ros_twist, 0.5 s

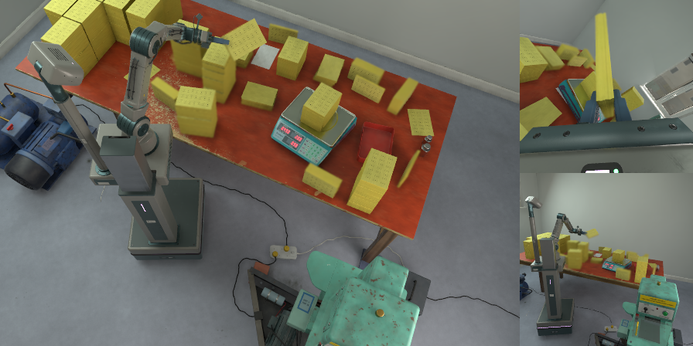R 463 -407 476, -9 -98 -19, -63 -9 77, 21. Base. Camera -993 -492 1940, 46 -4 -89, -2 -100 3

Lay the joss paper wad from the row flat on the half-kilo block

twist: {linear: {x: -0.126, y: -0.200, z: -0.033}, angular: {x: -0.17, y: 0.47, z: 0.26}}
gripper: {position: 0.008}
cmd_vel: {linear: {x: 0.000, y: 0.000}, angular: {z: 0.000}}
